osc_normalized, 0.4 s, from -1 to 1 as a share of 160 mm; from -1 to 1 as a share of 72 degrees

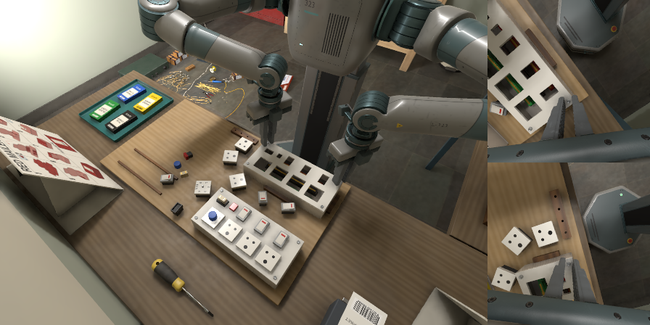R 434 6 75, 0 0 -100, -91 42 0, 16. L 436 265 74, 0 0 -100, -87 49 0, 16. Base. Camera 950 320 727, -48 -39 -79, -60 80 -3

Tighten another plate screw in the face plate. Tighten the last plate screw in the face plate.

[0.000, -0.001, 0.002, -0.001, 0.002, 0.134, 0.94, 0.000, 0.000, 0.000, 0.000, 0.001, 0.134, 0.95, 0.000, 0.000, 0.000]
